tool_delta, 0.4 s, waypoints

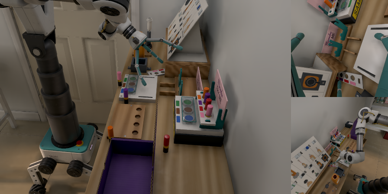R 91 545 938, 72 62 -31, -57 78 25, 175, tips 0 -124 183, 107 62 182, -108 62 182. Base. Camera 1486, 1 61 79, 100 -1 0

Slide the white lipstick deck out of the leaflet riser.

R466489529529500485499t500500500i500500500m501500500 B500500500
